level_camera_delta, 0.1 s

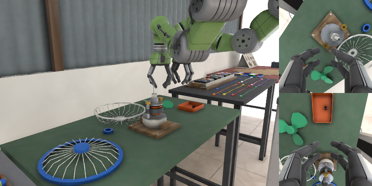R 210 198 1077, -1 100 -2, 75 0 -66, 27, tips 18 -22 146, 18 22 146, -18 22 146, -18 -22 147. L 91 193 964, 0 100 -1, -100 0 -1, 27, tips 19 22 147, 18 -22 147, -18 -22 147, -18 22 147. Base. Camera 1143, 0 23 97, 100 1 0

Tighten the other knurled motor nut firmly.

R500500500501500499499t500499500i500501500m500500500r500500500 L502519503501499499501t500500500i500500500m500500500r500500500 B500500500
